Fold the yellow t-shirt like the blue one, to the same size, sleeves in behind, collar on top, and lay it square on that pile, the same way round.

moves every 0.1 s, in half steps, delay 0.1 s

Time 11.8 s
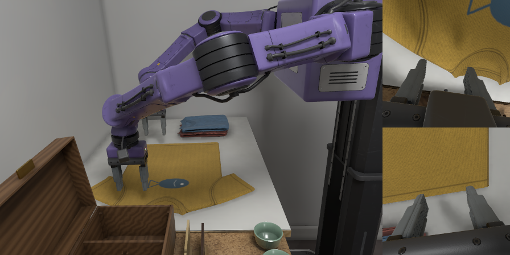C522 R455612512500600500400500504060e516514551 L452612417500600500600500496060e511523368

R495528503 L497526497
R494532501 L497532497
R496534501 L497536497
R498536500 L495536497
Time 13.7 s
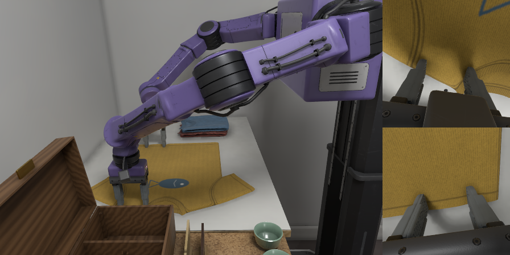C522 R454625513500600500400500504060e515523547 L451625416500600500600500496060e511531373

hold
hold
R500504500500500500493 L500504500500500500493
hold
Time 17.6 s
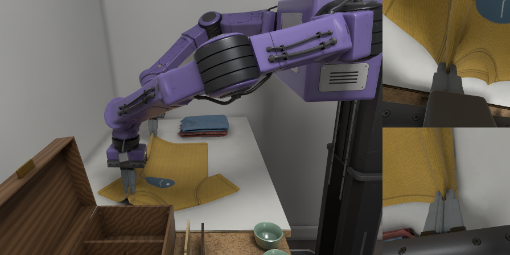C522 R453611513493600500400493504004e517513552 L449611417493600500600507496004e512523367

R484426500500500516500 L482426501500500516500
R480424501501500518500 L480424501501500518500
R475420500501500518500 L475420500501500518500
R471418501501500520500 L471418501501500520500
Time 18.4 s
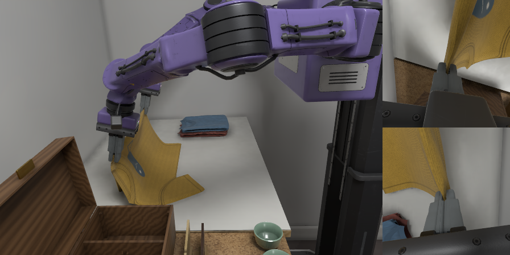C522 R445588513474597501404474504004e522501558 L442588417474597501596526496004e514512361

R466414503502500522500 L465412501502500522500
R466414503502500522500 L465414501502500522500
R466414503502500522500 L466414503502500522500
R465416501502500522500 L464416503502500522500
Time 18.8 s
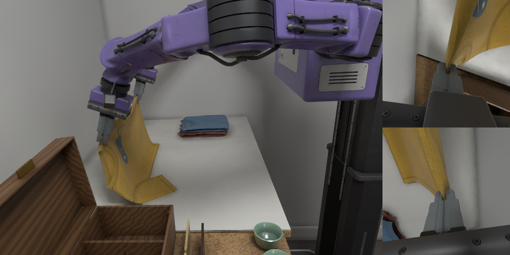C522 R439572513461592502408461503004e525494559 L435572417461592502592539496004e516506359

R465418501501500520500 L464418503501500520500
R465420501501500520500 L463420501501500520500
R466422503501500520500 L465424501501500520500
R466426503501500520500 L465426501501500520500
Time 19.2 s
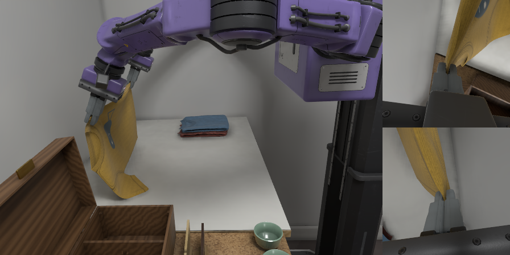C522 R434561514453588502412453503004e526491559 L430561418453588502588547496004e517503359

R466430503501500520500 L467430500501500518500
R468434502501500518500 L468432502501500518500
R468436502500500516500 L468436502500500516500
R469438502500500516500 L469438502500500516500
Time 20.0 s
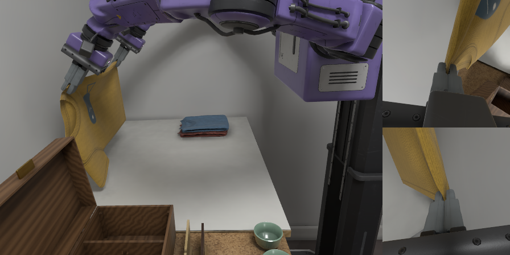C522 R424541514437578502422437503004e528486559 L420541418437578502578563496004e517497360

hold
L498496500
hold
hold
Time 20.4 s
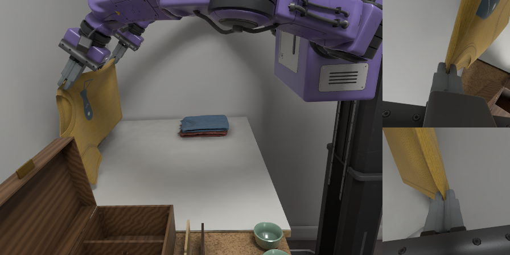C522 R423539514436577503423436503004e528485558 L419539418436577502577564496004e517497361

hold
hold
hold
hold
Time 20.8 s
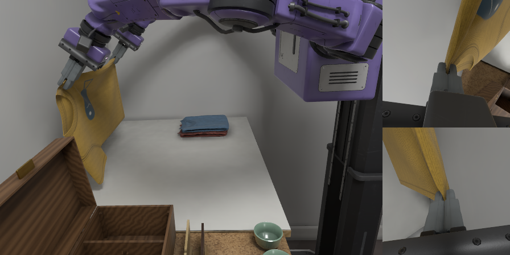C522 R423539514436577503423436503004e528485558 L419539418436577502577564496004e517496361

hold
hold
hold
hold
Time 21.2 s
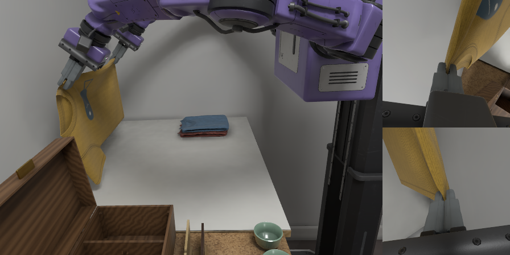C522 R423539514436577503423436503004e528485558 L419539418436577502577564496004e517496361

hold
hold
hold
hold
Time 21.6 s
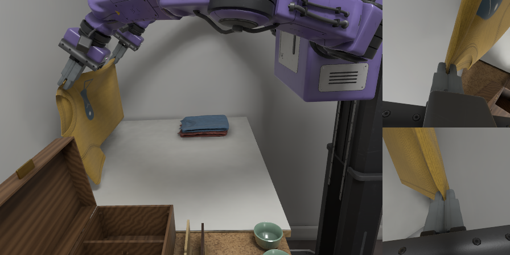C522 R423539514436577503423436503004e528485558 L419539418436577502577564496004e517496361

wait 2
R512508499 L512510499
R524518498 L526520497
R536528497 L536528497
R543530497 L543530497
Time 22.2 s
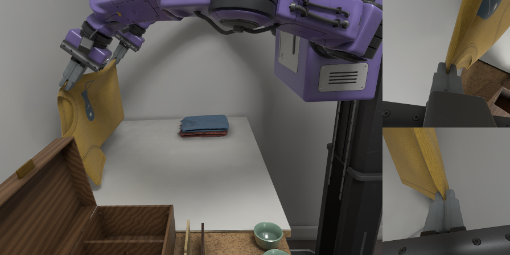C522 R425541514436577503423436503004e529485560 L421541418436577502577564496004e518497359

R545530497 L545530499
R547530498 L547530498
R547532498 L547530498
R547532498 L547532498
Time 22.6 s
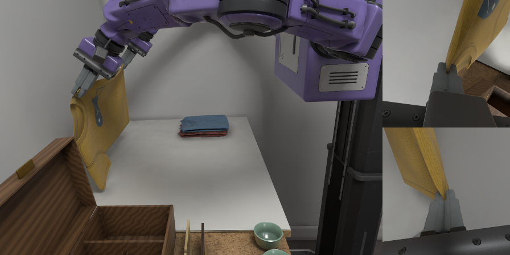C522 R431545514436576503424436503004e532485563 L427545418436576502576564496004e520498356

R548532496 L549532498
R549534498 L549536498
R548536496 L549536498e516522473
R549538498 L549538498e516518475
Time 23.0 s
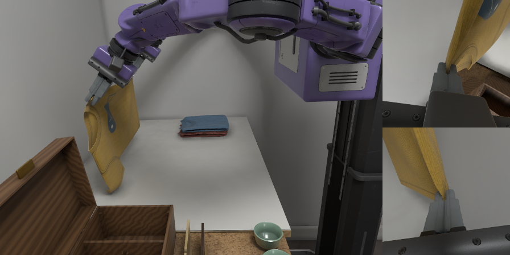C522 R439550513436577503424436503004e534486566 L435550418436577502576564496004e523499351

R549540498 L549540498e516518475
R551542497 L550544495
R551544497 L551544497
R553546497 L553546497
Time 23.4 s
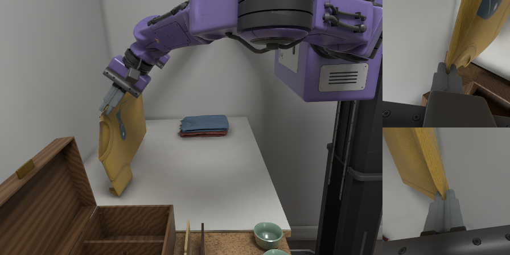C522 R446556513436577503424436503004e537487569 L442557417436577503576564496004e525502348

R553548497 L553548497
R553548497 L553550497
R553552497 L553550499
R555552496 L555552498
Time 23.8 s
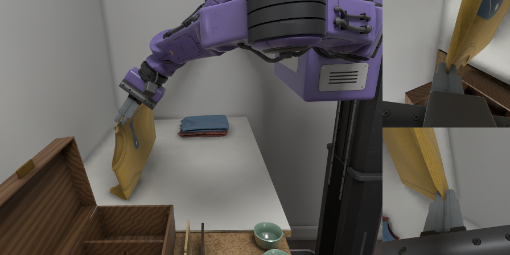C522 R455564513436577503423436503004e538489572 L451564417436577502576564496004e528505345

R555554498 L555552498
R555552498 L557554498
R555554498 L557554496
R557554496 L557554496
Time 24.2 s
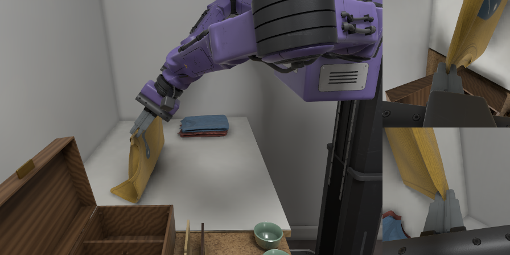C522 R463572512436577503423436503004e539492574 L459572417436577502577564496004e530508342

R557554496 L557554496
R557554496 L557554498
R557554498 L557554498
R557552498 L557552498
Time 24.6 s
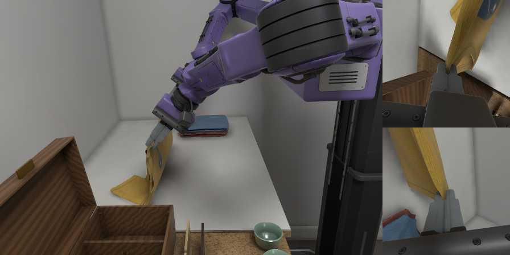C522 R472581512436577503423436503004e539495575 L468581416436577502577564497004e532511340

R557552498 L557552498
R557552498 L557550498
R557550496 L555550498e509532494
R557550496498500500500 L555550496e513542493
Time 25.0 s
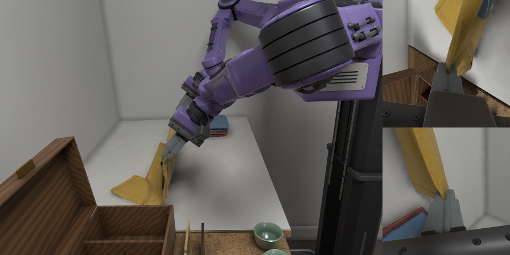C522 R482590512436577503423436503004e538500575 L478590416436577502576564496004e533516339

R555548496 L555550496e513542493
R553548497 L553548497e515542492
R551546497 L553546497e515542494
R551546497 L551546497e515540494
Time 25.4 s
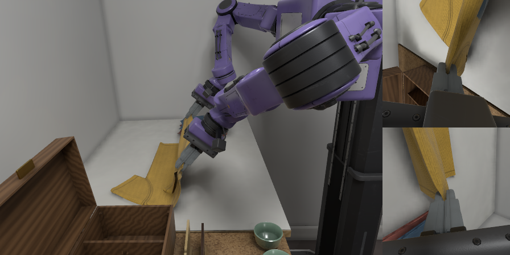C522 R490597511436577502424436503004e537504575 L486597415436577502577564496004e534521338

R551544497 L549546498e515540494
R549544498 L547544498e517540494
R547542498 L547542498
R545542499 L547540498
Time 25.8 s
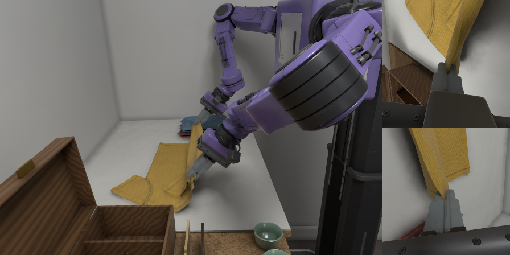C522 R499605511436577502424436503004e533510574 L495605415436577502577564496004e537529338

R545540499 L545540499e512532499
R545540497 L545538499e518536497
R543538497 L543538497
R541536498 L543538497
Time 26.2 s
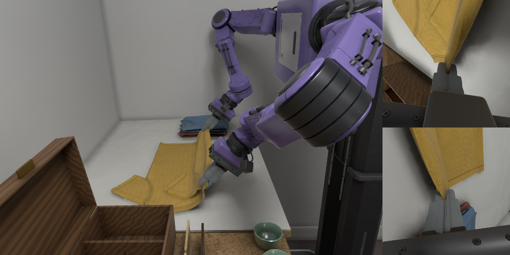C522 R506612511436577502424436503004e531515571 L502612415436577502577564496004e540534337

R541536498 L541536498
R541536498 L541536498
R541536498 L541536498
R539534498 L536534497
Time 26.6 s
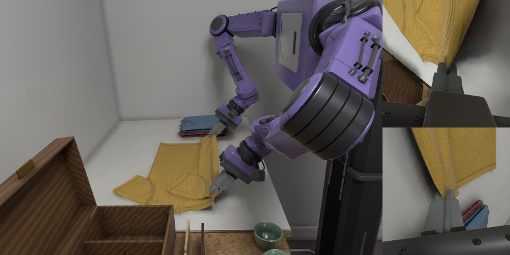C522 R511617510436576502424436503004e529519570 L507617414436577502577564497004e540537338

R529524499 L529524499
Le508512500
hold
hold
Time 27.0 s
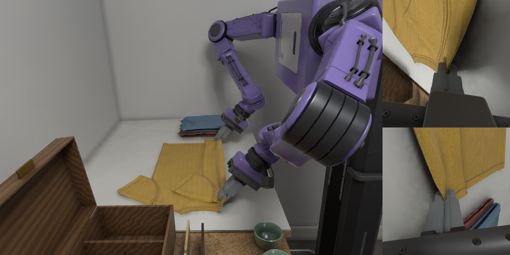C522 R516621510436576502424436503004e528524567 L512621414436577502577564497004e541540339

hold
hold
hold
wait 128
R500500500500500500520 L500500500500500500520
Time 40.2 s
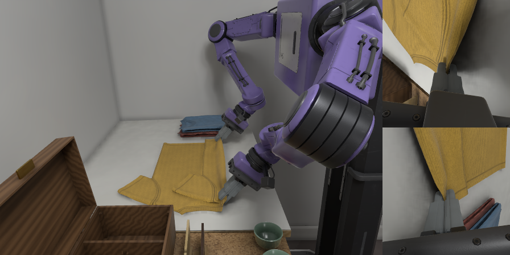C522 R516621510436577502424436503004e527524567 L512621414436577502577564497004e541540339

hold
hold
hold
hold
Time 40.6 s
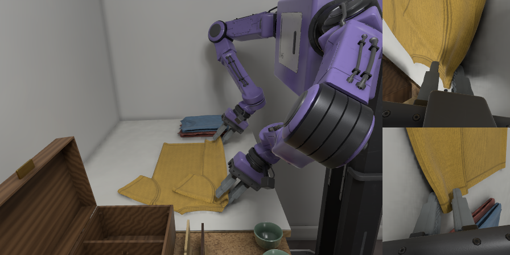C522 R516621510436577502423436503024e527524567 L512621414436577502577564497024e541540339

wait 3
R506500500501500496500 L506500499501500496500
R520498499499500488500 L520500499501500487500
R532498498499500480500 L532498498499500480500
R539496498499500471500 L539496498499500471500
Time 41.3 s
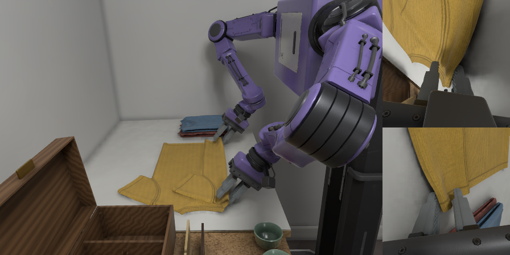C522 R518621510438579502421438503024e528523568 L514621414439579503579562497024e542540338

R537498499498500468500 L539496498498500468500
R532498498499500465500 L532496498497500466500
R529498499498500461500 L529498499498500461500
R526496497498500459500 L524496498498500459500
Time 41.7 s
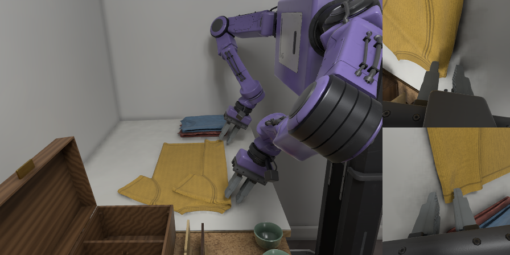C522 R524621510455589502411455503024e530518571 L520621414455589502589545496024e542537337

R522492498497500457500 L522492498497500457500
R516484498497500455500 L515484500497500457500
R508476500497500455500e518452512 L508478500499500455500
R500470500497500455500e515450509 L500470500499500455500
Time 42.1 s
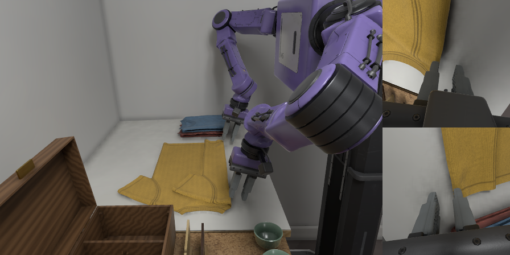C522 R527619510477597501403477504024e533512573 L523619414477597500597523496024e541533336

R493466498498500459500e512458505 L492466502500500459500
R485464498498502469500e509464502 L485464504498500469500
R477466498499502480500e503468497 L478466504499500480500
R467470500499502488500 L469470502499498488500
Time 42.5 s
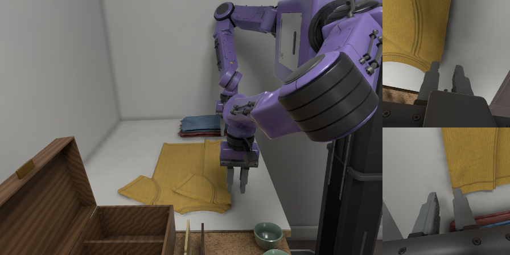C522 R525614510494600501400494504024e534507574 L522614414494600500600506496024e539530336

R461474502498500492500 L461474502500500492500
R455478503499500494500 L455478503
R457480503 L457480503501500496500
L471488501
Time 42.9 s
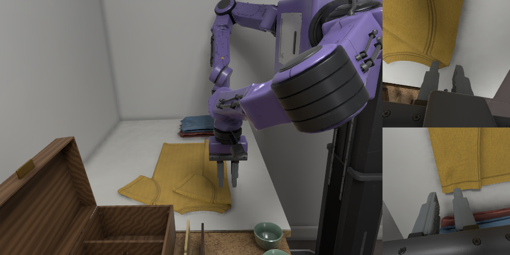C522 R519610510499600500400499504024e535502574 L516610414499600500600501496024e537527337

hold
hold
hold
R500500500
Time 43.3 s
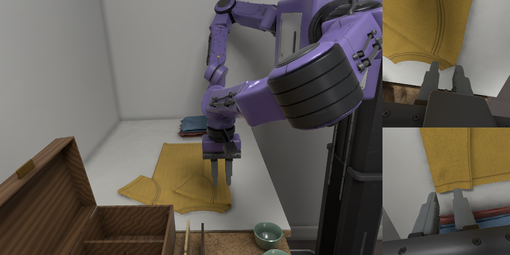C522 R517609510500600500400500504024e535501573 L513609414500600500600500496024e536527338

hold
R494500500500500500510 L490500502500500500510
R478500502 L468500510
R464500503 L442500517
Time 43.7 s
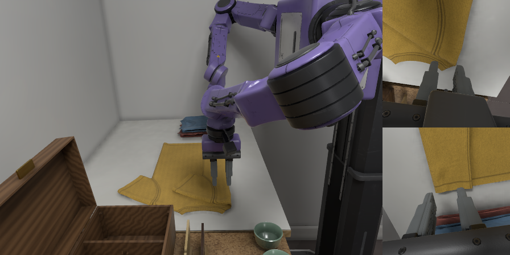C522 R516609510499600500400499504034e535501573 L512609414500600500600500496034e536527338

R450502505 L423500522
R441502505 L414500526
R437502506 L406500528
R434502507 L400500530
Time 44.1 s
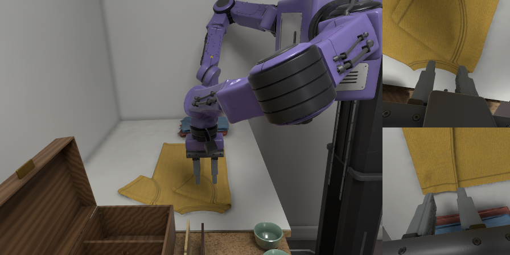C522 R507609511500600500400500504034e532501571 L499609418500600500600500496034e528527344

R431502505500500500500 L394500531
R425504507 L391500532
R423504505 L389502533
R419506506 L387504535
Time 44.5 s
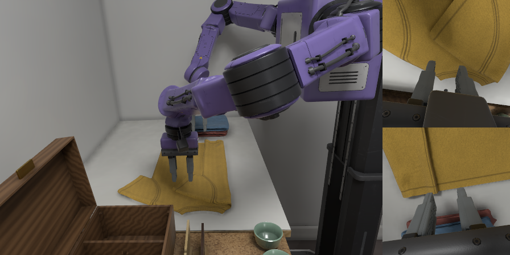C522 R498610512500600500400500504034e530502569 L484609422501600500600499496034e522527351

R421510506 L387508535
R421516508 L391514534
R425522507 L395522533
R427524506 L401528532
